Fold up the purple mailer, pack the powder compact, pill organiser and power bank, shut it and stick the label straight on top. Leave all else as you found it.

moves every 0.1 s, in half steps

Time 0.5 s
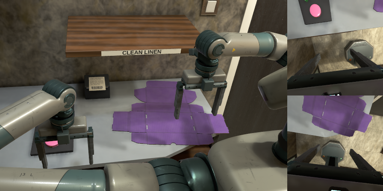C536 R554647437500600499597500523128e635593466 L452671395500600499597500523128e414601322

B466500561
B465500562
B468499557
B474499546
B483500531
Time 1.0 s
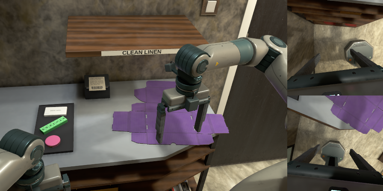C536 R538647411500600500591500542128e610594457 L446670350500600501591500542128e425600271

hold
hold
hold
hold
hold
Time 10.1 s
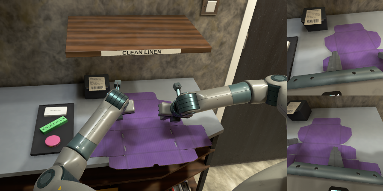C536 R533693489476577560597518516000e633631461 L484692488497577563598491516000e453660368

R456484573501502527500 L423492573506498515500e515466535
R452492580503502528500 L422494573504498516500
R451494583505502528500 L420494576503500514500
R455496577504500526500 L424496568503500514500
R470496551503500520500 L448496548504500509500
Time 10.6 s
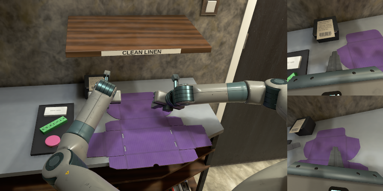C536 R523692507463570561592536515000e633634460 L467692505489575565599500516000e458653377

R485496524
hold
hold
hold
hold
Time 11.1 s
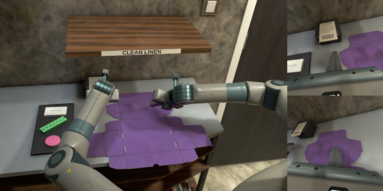C536 R522691509460568561591539515000e633636460 L465691507488574566599502516000e459652378

hold
hold
L503500497
hold
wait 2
R495520497500496500500 L501528489500496502500
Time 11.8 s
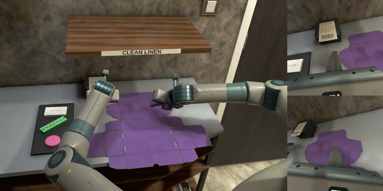C536 R522692509460568561591539515000e633636460 L465692507488574566599502516000e459652378

R491540496500492500500 L504554484499492504500
R491554496 L515554486
R495548497 L526526498500496502500
R499536496 L529514501
R501534498 L529512501
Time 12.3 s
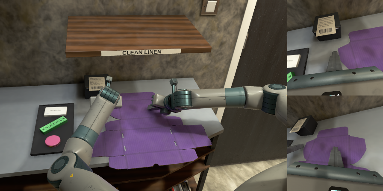C536 R519697508457567561590540519000e632640459 L467698505483573566598505521000e461656378

L521506503497502495500
L517498504498502492500
L517486504500502490500
L522474505501502487500
L528462505500502485500
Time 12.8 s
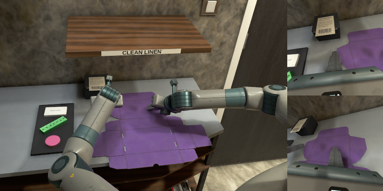C536 R519697508457566561589540519000e632640459 L468696505485574566598501521000e461656378

L531462507501504487500
L509478502
L485502498501504496500e485494491
L476532496500502500500
L481546497
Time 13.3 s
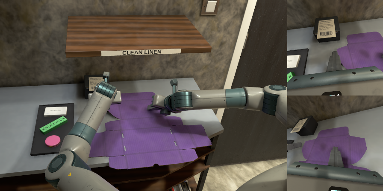C536 R520697508456566561589541519000e633640459 L467693505489574566598497520000e459654377

L504540501499500502500
L522518505
L529498507500500494500
L527486508502502485500
L527474508505502478500
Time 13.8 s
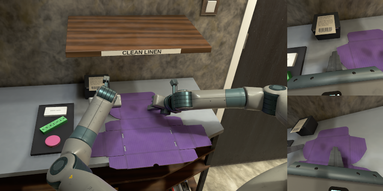C536 R519697508457566561589541519000e632640459 L468697504490574566598495521000e460656377

L533466508506502476500
L549468513506502474500
L566476514506502474500
L587484517506502474500
L601498518504502474500
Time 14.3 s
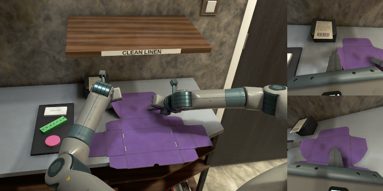C536 R519697508457566561590540519000e632640459 L476690506503572569595477520000e460657377

L594514522502502477500
L581520519503502479500
L564532517502502485500
L553532514503500489500
L542534510e522516505
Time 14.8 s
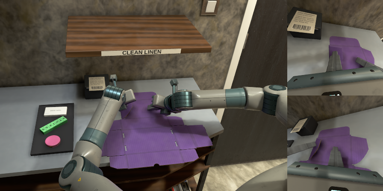C536 R519697508457566561589541519000e633640459 L492695510513570571592464519000e468662380

R509528502 L537532507501500496500
R511498501 L530530505
R518468506496500493500
R547458521499500486500 L523530502
R577460534502500477500e530442511
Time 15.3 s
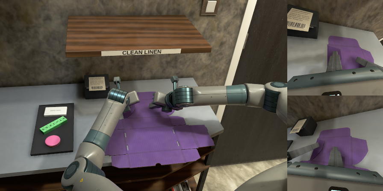C536 R523694509460569560591537519000e634636459 L496696511513567573591463518000e469663380

R599474541505500472500e539446509
R604484544505500470500
R604490544505500470500
R601494543504500468500
R594502536506500466500
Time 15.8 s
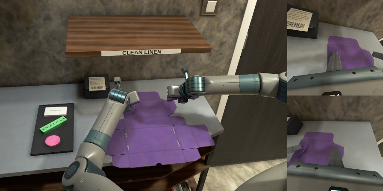C536 R545690519475573563597515520000e644626461 L496696511513567573591463518000e469664380

R579510528506502466500
R552510518506502474500
hold
hold
R500500500500500500500
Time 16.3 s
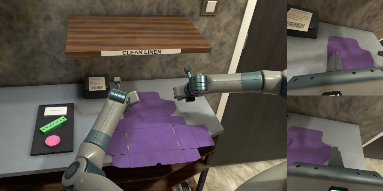C536 R556691523488574566598498520000e645623461 L496696511513567573591462518000e469664380

hold
R500504500
R502518501500502500500
R505534505500502498500
R508546506500502498500
R506546507500502498500
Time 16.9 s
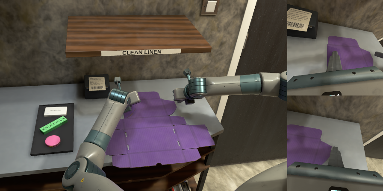C536 R556696523489574566598498519000e644626461 L497696511514567573591462518000e469664380

R492532502501502498500
R477516498 L501530496
R472514497
R472512497
R477506498497498503500
